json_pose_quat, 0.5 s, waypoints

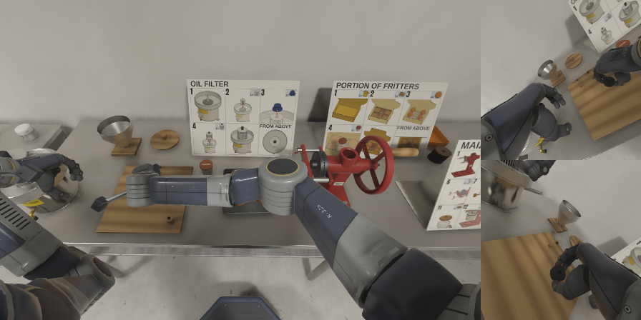R 469 300 903, 13 8 -99, 86 48 15, 26, tips 15 26 124, 24 68 125, 5 67 125, -10 41 57, -21 41 52. L 404 450 1022, 0 0 -100, -100 0 0, 38, tips 15 -20 124, 23 -73 126, 7 -74 125, -10 -40 66, -22 -39 60. Base. Head 0 50. Camera 110 4 1477, 64 0 -77, 0 -100 0
{"right": {"position": [0.469, 0.300, 0.903], "rotation": [0.038, 0.503, 0.861, 0.066], "gripper": 0.026, "thumb": [0.015, 0.026, 0.124], "index": [0.024, 0.068, 0.125], "middle": [0.005, 0.067, 0.125], "ring": [-0.010, 0.041, 0.057], "little": [-0.021, 0.041, 0.052]}, "left": {"position": [0.404, 0.450, 1.022], "rotation": [0.002, 0.707, -0.707, 0.000], "gripper": 0.038, "thumb": [0.015, -0.020, 0.124], "index": [0.023, -0.073, 0.126], "middle": [0.007, -0.074, 0.125], "ring": [-0.010, -0.040, 0.066], "little": [-0.022, -0.039, 0.060]}, "base": [0.000, 0.000, 0.000], "head": [0.002, 0.871]}

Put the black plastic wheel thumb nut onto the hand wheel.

{"right": {"position": [0.467, 0.212, 0.992], "rotation": [0.032, 0.507, 0.859, 0.065], "gripper": 0.011, "thumb": [0.018, 0.057, 0.112], "index": [0.021, 0.051, 0.120], "middle": [0.005, 0.053, 0.119], "ring": [-0.010, 0.043, 0.056], "little": [-0.021, 0.042, 0.051]}, "left": {"position": [0.404, 0.357, 1.026], "rotation": [-0.071, 0.649, -0.757, -0.001], "gripper": 0.040, "thumb": [0.015, -0.019, 0.124], "index": [0.023, -0.074, 0.125], "middle": [0.007, -0.073, 0.125], "ring": [-0.010, -0.040, 0.065], "little": [-0.021, -0.039, 0.060]}}
